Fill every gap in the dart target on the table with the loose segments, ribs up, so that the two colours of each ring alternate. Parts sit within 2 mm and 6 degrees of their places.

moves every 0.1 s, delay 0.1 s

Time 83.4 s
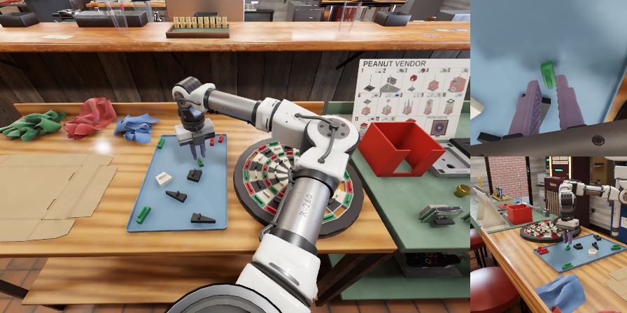C544 R472624375501600500592499539018e545564323

R500507500501500501482
R500504500
R500502500500500500500
hold
hold
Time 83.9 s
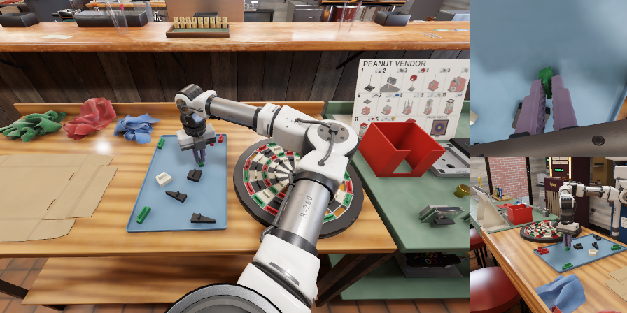C544 R472628376500600501592500539004e545566323

hold
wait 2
R500487500
R503475499
R513471497500502500500
R526475496500504500500
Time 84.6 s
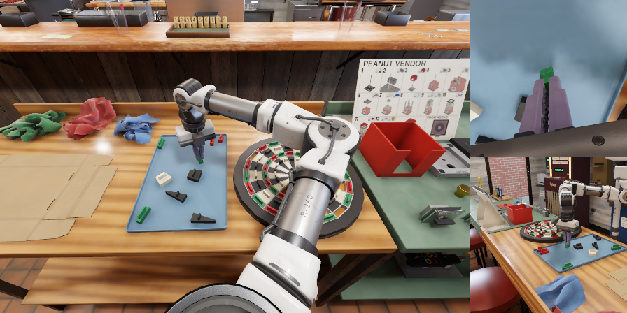C544 R473622375500600501592499539004e546564322

R544482494500505500500e530494477
R557489492500506500500e537498470
R562495491499506500500e538500466
R563499491499506500500e535501465
R563501490500507499500e533502463
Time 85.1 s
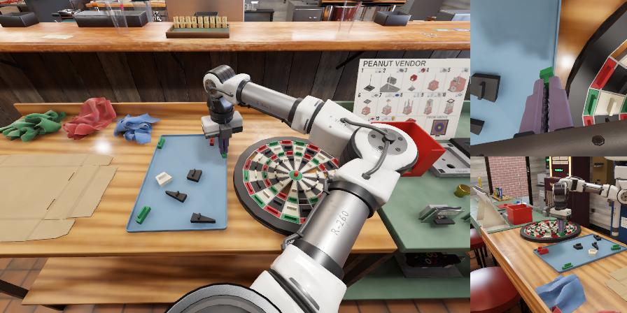C544 R500614371500600500596500529004e565560305

R563500490500507499500
R563500491500507500500
R563500491500507500500
R563500491500506500500
R562501491499506500500
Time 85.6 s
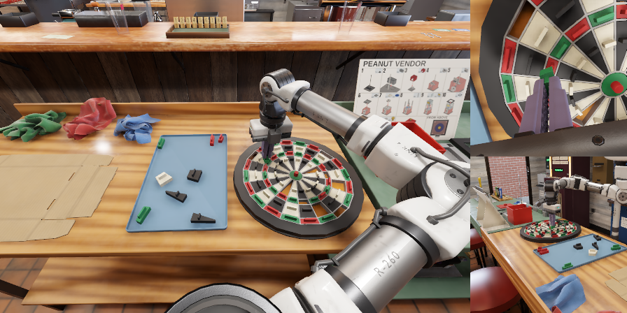C544 R531614366500600501599500517004e577562289

R562504491499507499500
R563506491500507499500
R562507491500507500500
R557508491500506500500
R542508493500505499500
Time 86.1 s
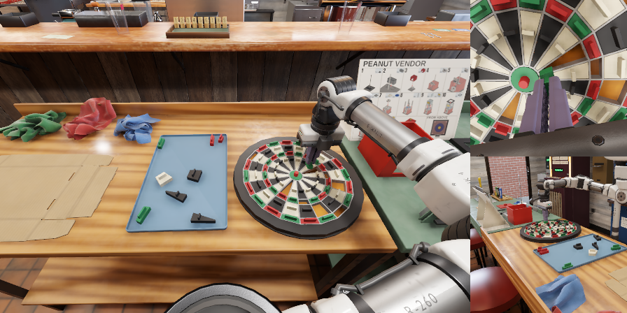C544 R565616361500600500600500505004e584564273

R525506496500503499500
R510503499
hold
hold
hold
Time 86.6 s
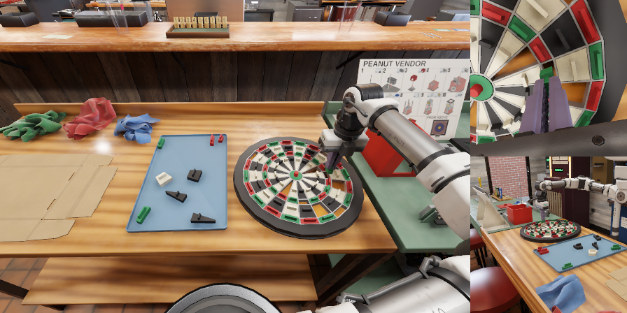C544 R577619359501600500600499500004e585565269

hold
R501507500
R501515499
R501518499
R500515500
R500511500
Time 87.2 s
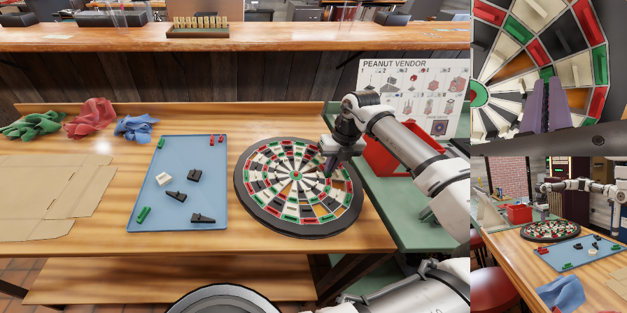C544 R577624358501600500600499500004e586568269

R500508500500500500514
hold
hold
hold
hold
hold
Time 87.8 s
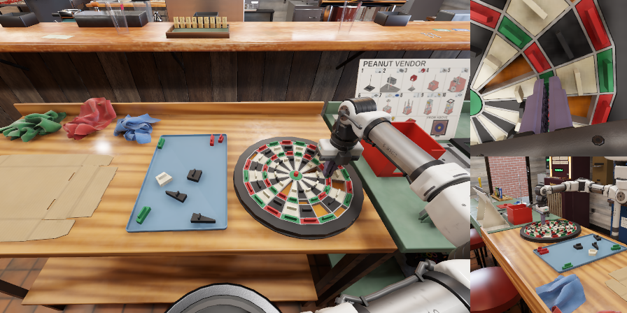C544 R577627358501600500600499500004e586570269

hold
hold
hold
hold
R500491500
R498482501
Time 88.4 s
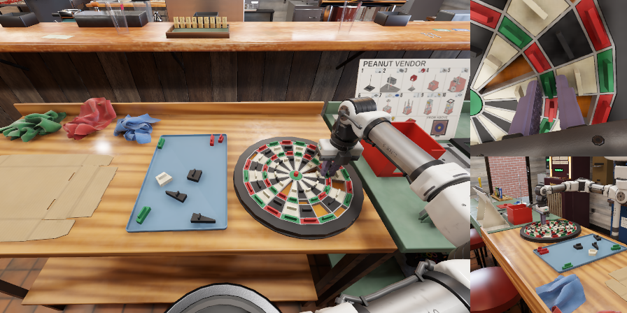C544 R577626358501600500600499500018e586569269

R488479505
R475482511
R460487520e491495526
R448492525e488499533
R442497527e484497538
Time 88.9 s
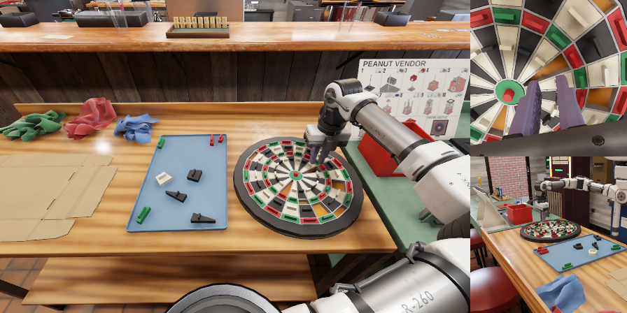C544 R564618365501600500600499500018e583565275

R441499528e481496539
R441500528e478500541
R441500528e475499540
R442501528e471499541
R442500528
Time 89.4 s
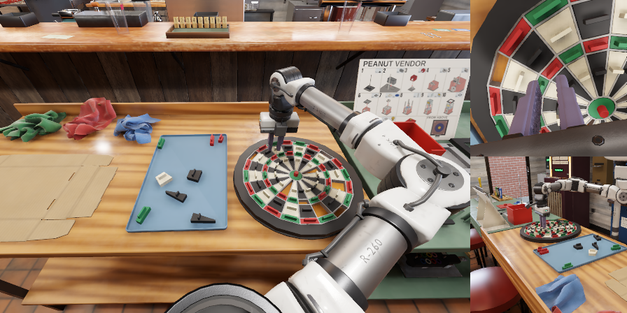C544 R533617380501600500600499500018e572564297

R441500528
R441501528
R442503528
R442505528
R443507527
